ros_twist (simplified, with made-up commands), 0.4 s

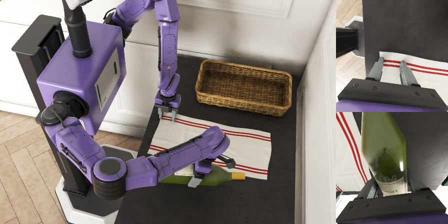R 498 -189 868, -25 -5 -97, 21 -98 0, 73. L 326 88 794, 0 0 -100, 100 1 0, 44. Base. Camera 587 -831 1992, -17 61 -78, 96 28 0

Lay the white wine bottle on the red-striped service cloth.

right_twist: {linear: {x: 0.010, y: 0.135, z: 0.016}, angular: {x: -0.01, y: 0.01, z: -1.40}}
right_gripper: {position: 0.063}
left_twist: {linear: {x: 0.000, y: 0.000, z: 0.000}, angular: {x: 0.00, y: 0.00, z: 0.00}}
left_gripper: {position: 0.044}
cmd_vel: {linear: {x: 0.000, y: 0.000}, angular: {z: 0.000}}
